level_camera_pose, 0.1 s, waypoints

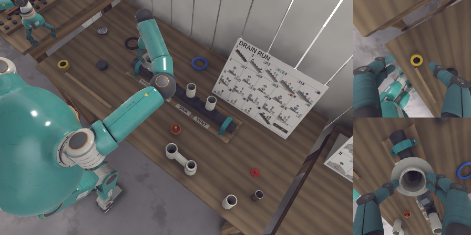R -118 930 786, 1 100 2, 86 -2 51, 57, tips 0 -36 144, 12 37 146, -12 37 146. L -642 938 905, 1 100 0, 93 0 37, 71, tips 0 45 145, 12 -44 146, -12 -44 147. Base. Camera 1101, 0 89 45, 100 -1 0
R471732446501600502586498551057t500500500i500500500m500500500 L339735476501600500593500537071t500500500i500500500m500500500 B500500500

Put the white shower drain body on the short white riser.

R471724446500600502586498551068t500494501i500505500m500503500 L340735476501600500593500538072
